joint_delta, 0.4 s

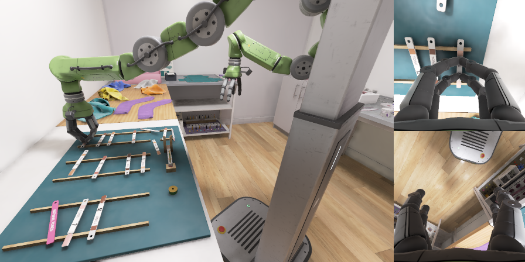R joints -26 -47 75 86 116 153 36, 332 -71 136, 0 0 -100, -28 96 0, 126, tips 18 -74 147, 18 74 147, -18 74 147, -18 -74 147. L joints 43 44 8 34 148 103 -12, 504 588 33, 0 0 -100, 46 89 0, 0, tips 19 6 145, 18 -7 145, -18 -8 146, -18 8 146. Torso joints 752. Base. Camera -244 660 370, 68 -59 -44, -65 -76 2

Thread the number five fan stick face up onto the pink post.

R500498500502500500500500 L523434577553457588434500t500492496i500515493m500516492r500484493 B500500500
